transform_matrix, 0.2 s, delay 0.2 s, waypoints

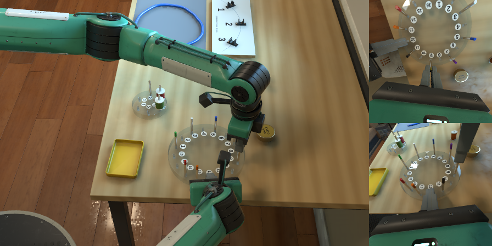R 690 -3 35, 2 79 -61, 100 -2 0, 0. L 769 55 83, 0 0 -100, 44 90 0, 5. Camera 575 -606 918, 6 67 -74, 100 -9 0
right matrix: 0.012 1.000 0.016 0.690 0.610 -0.020 0.792 -0.003 0.792 0.000 -0.610 0.035; gripper: 0.000
left matrix: -0.899 0.437 0.003 0.769 0.437 0.899 0.003 0.055 -0.001 0.004 -1.000 0.083; gripper: 0.005

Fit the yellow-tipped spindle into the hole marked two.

right matrix: 0.005 1.000 0.017 0.690 0.620 -0.017 0.785 -0.004 0.785 0.007 -0.619 0.029
left matrix: -0.899 0.437 0.001 0.744 0.437 0.899 0.002 0.072 0.000 0.002 -1.000 0.101; gripper: 0.000
